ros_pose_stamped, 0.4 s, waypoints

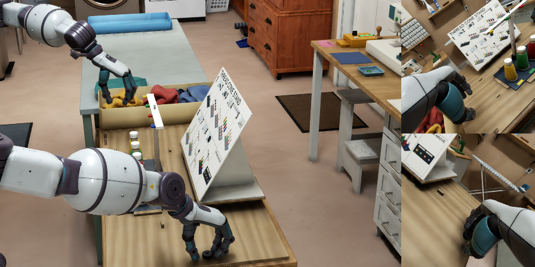R 763 -421 32, 0 0 -100, 98 21 0, 36, tips 21 29 153, 33 85 155, 9 85 154. L 570 328 186, 0 -1 -100, -98 21 -1, 36, tips 22 -30 154, 34 -86 155, 9 -86 155. Base. Camera 563 -1747 971, 13 90 -41, 99 -15 -2
right_pose: {position: {x: 0.7627, y: -0.4211, z: 0.0323}, orientation: {x: -0.628, y: -0.779, z: 0.000, w: 0.003}}
right_gripper: {position: 0.0359}
right_thumb: {thumb_x: 0.0205, thumb_y: 0.0291, thumb_z: 0.1533}
right_index: {index_x: 0.0333, index_y: 0.0854, index_z: 0.1545}
right_middle: {middle_x: 0.0086, middle_y: 0.0854, middle_z: 0.1541}
left_pose: {position: {x: 0.5704, y: 0.3284, z: 0.1859}, orientation: {x: 0.628, y: -0.778, z: 0.005, w: 0.001}}
left_gripper: {position: 0.0361}
left_thumb: {thumb_x: 0.0216, thumb_y: -0.0298, thumb_z: 0.1535}
left_index: {index_x: 0.0336, index_y: -0.0861, index_z: 0.1548}
left_middle: {middle_x: 0.0093, middle_y: -0.0864, middle_z: 0.1547}
base: {forward: 0.0000, left: 0.0000, turn_left: 0.000}

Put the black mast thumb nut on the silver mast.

right_pose: {position: {x: 0.7629, y: -0.4213, z: 0.0301}, orientation: {x: -0.628, y: -0.778, z: 0.000, w: 0.002}}
right_gripper: {position: 0.0142}
right_thumb: {thumb_x: 0.0216, thumb_y: 0.0357, thumb_z: 0.1534}
right_index: {index_x: 0.0333, index_y: 0.0774, index_z: 0.1545}
right_middle: {middle_x: 0.0086, middle_y: 0.0792, middle_z: 0.1541}
left_pose: {position: {x: 0.5708, y: 0.3283, z: 0.1858}, orientation: {x: 0.629, y: -0.778, z: 0.004, w: 0.001}}
left_gripper: {position: 0.0363}
left_thumb: {thumb_x: 0.0215, thumb_y: -0.0300, thumb_z: 0.1535}
left_index: {index_x: 0.0334, index_y: -0.0867, index_z: 0.1548}
left_middle: {middle_x: 0.0092, middle_y: -0.0865, middle_z: 0.1547}
base: {forward: 0.0000, left: -0.0001, turn_left: 0.000}
